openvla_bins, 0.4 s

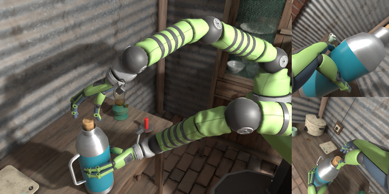R -165 67 814, -11 81 58, -99 -14 1, 66, tips 15 34 146, 23 114 143, 6 115 144. L -198 232 948, -95 -1 33, 28 -55 79, 115, tips 15 17 144, 23 -113 142, 6 -113 143. Camera 899, -1 -82 -58

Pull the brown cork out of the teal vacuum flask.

128 129 128 128 128 128 142 128 128 128 128 128 128 128 128 128 128 128 128 128 128 128 205 129 120 127 128 135 127 128 133 128
